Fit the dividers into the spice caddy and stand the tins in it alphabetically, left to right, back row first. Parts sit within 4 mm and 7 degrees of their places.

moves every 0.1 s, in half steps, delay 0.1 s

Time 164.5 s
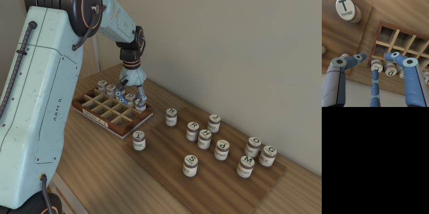C538 R479638434500600500439500579050t500467646i529516646m471516647e460530361

hold
R510500496
R520500492
R534500486
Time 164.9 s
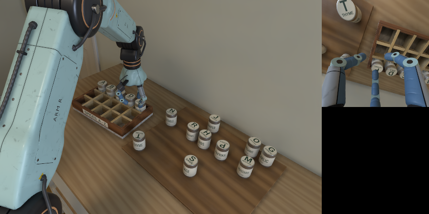C538 R479638433500600500439500579050t500467646i529516646m471516647e460530361

R545500480500498500500
R561500473
R574500466
R586500462500498500500
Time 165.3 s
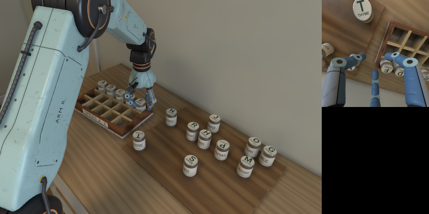C538 R489638429500600500438500578050t500467646i529516646m471516647e465529359

R594500461
R595500459499498499500
R595500459
R599500458499498499500
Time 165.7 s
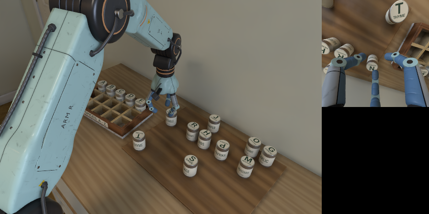C538 R509638420500600500437500577050t500467646i529516646m471516647e473530355

R599500458500496500500
R595502459
R595500459500498497500
R596500458500498497500
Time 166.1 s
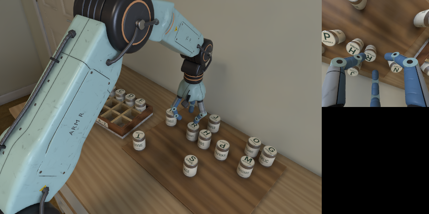C538 R530638411499600500435499576050t500467646i529516646m471516647e483532351

R596500458499498499500
R598500457499498499500
R596500458
R595500459500498500500
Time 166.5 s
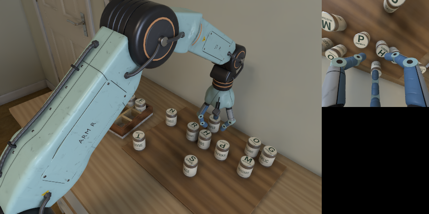C538 R552638402500600500434500575050t500467646i529516646m471516647e494538348

R596500458500496500500
R599502458
R595502459500498497500
R586504462
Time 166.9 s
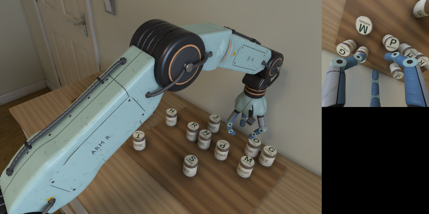C538 R573638392499600500432499574050t500467646i529516646m471516647e505547345

R579506466
R564508473500498500500
R548510480
R533510487
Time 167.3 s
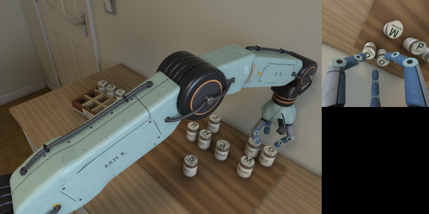C538 R590639385500600500431500573050t500467646i529516646m471516647e516561342

R520510492
R507506496
R501504499
hold
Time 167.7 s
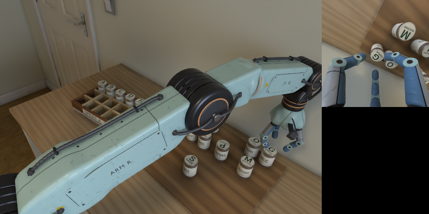C538 R595641383500600500431500572050t500467646i529516646m471516647e519568341

hold
R493514501
R489528503
R492534503
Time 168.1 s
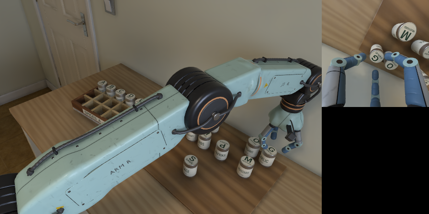C538 R594643383500600500431500572050t500467646i529516646m471516647e519567341

R497530503
R500526500
R500520500
R500514500
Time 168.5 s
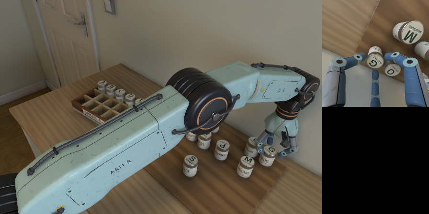C538 R593650383500600500431500573050t500467646i529516646m471516647e519568342

R500508500
hold
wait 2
Rt500505500i496498500m504498500
hold
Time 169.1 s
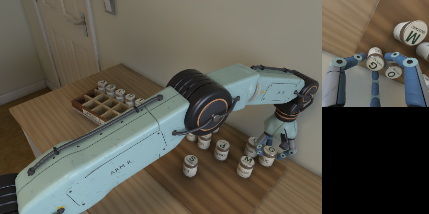C538 R593651383500600500431500573050t500467646i529516646m471516647e519569342

Rm504498500
Rt500505500i496498500m504498500
Rt500502500m501499500
Rt500501500i500500501
Rt500506497i492495497m509494496
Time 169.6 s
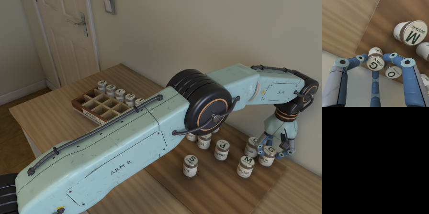C538 R593651383500600500431500573041t500472647i525515647m475515647e519569342

Rt500513495i484491493m517490492
Rt500518493i478487489m523487489
hold
Rm521488490
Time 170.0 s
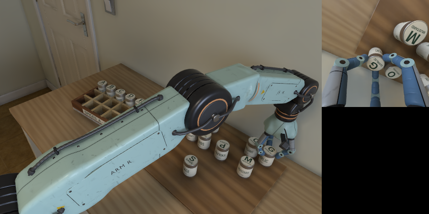C538 R593651383500600500431500573038t500474646i524514646m476514646e519569342

Rt500516493
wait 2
R500494500
R500484500
R500470500
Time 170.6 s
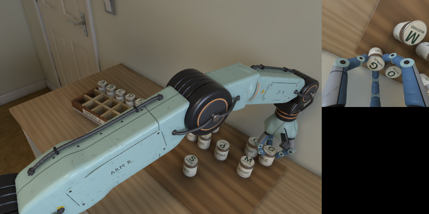C538 R593650383500600500431500573037t500474646i524514646m477514646e519569342

R500456500
R496442501
R492424503
R472426514500496500500
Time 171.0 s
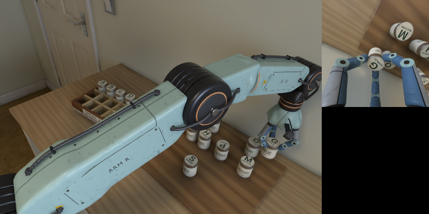C538 R593639383500600500431500573037t500474646i524514646m477514646e518565341

R439444532500494500500
R414466546500494500500
R406484551500492500500
R405494552499492501500
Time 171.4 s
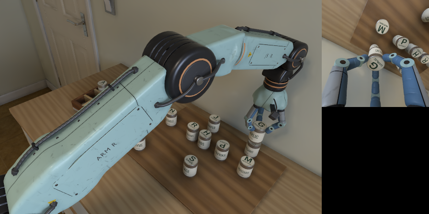C538 R576629392501600500428500569037t500474646i524514646m477514646e506547344

R402498552499492501500
R402500552500492500500
R402500552500492500500
R404500550501492501500
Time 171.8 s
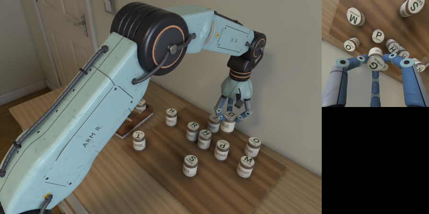C538 R557629403501600500424501565037t500474646i524514646m477514646e496539347

R404500550501492501500
R405498552499494501500
R405500552499494501500
R405500552501492501500
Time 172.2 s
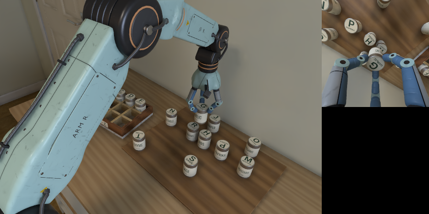C538 R536629414501600499421501561037t500474646i524514646m477514646e486534351

R402500552501492501500
R404498550500492500500
R404498550500492500500i478489489
R402500552501492501500
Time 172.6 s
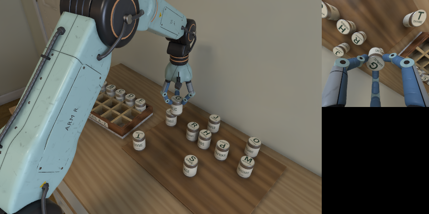C538 R515629425501600500417501556037t500474646i524514646m477514646e476531355

R405500552500492503500
R405500552500492503500
R402500552501494501500
R404500550500494500500
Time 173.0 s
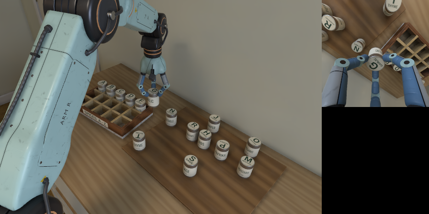C538 R494629437500600500414501551037t500474646i523514646m477514646e467532361

R404500550500492500500
R404500550501492501500
R404500550501492501500
R405500552501492501500
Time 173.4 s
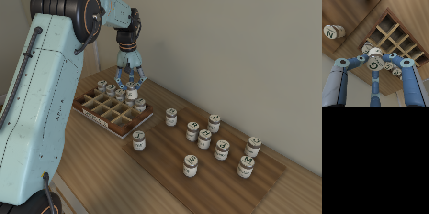C538 R473629448501600500411501546037t500474646i523514646m477514646e458536367

R402500552500492500500
R404500550500492500500
R404500550501492501500
R406502550501494501500
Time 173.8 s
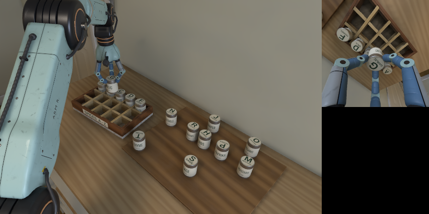C538 R451629460501600500409501541037t500474646i523514646m476514646e449543375

R416504543501494501500
R429508536501494501500
R443508531
R460510522500498500500
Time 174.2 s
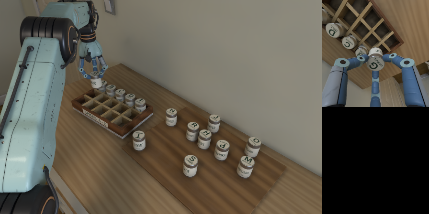C538 R434630469501600500407501537037t500474646i523514646m476514646e439555382

R474512514
R487510507501498501500
hold
hold
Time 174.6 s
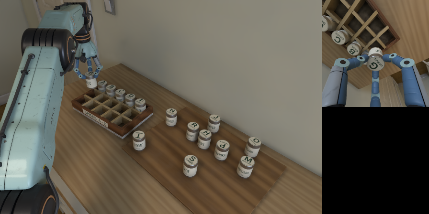C538 R429632472500600500406500535037t500474646i523514646m476514646e436563385

Ri479487489
hold
R500506500
R500520497
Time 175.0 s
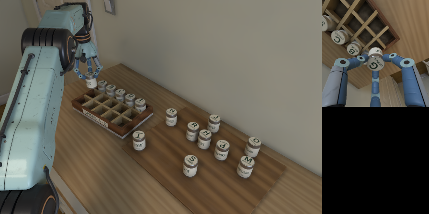C538 R429632472500600500406500535037t500474646i523514646m477514646e436563385

R500530494
R500532497
R500530500
R500524500
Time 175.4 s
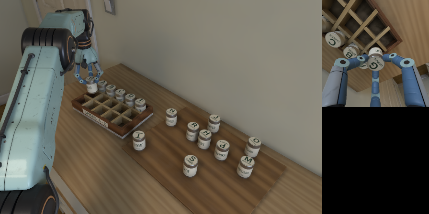C538 R429638471500600500406500535037t500474646i523514646m477514646e436563385

R500518500
R500516500
R500520500
R500524500
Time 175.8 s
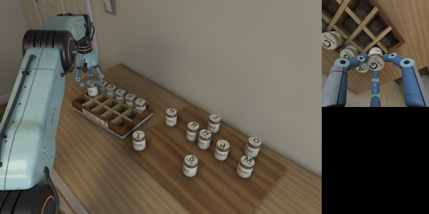C538 R429643471500600500406500535037t500474646i523514646m477514646e436564386

R500524500
R500524500
R500520500
R500516500
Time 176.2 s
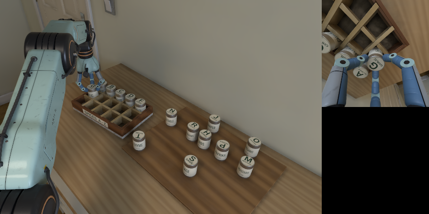C538 R429648471500600500406500535037t500474646i523514646m477514646e436566386

R500510500
R500506500
hold
hold
Rt500508497i488494495m511494496
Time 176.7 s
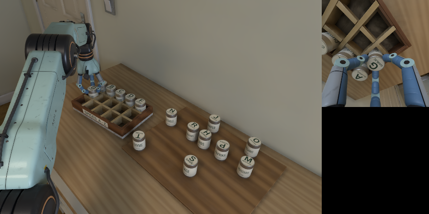C538 R429650471500600500406500535038t500474646i523514646m476514646e436567387

Rt500500501i499500500m501500500
Rt500498500i502501500m498501500
Rt500496500i504502500m497502500
Rt500496499m497502500
hold
Rt500498500
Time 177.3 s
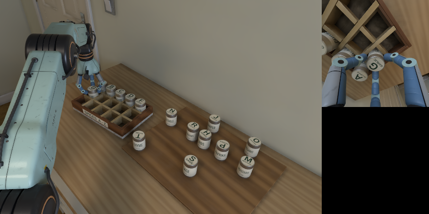C538 R429650471500600500406500535047t500469646i527516646m472516646e436567387

R500500500t500498500i501501500
Ri501501500m499500500
hold
R500494500
R500484500
R501472499
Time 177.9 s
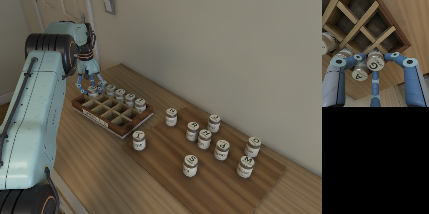C538 R429649471500600500406500535050t500467646i528517646m472517646e436567386

R507462496500502500500t500499500
R526460486
R550466471500502500500i501500500
R571476458500502500500
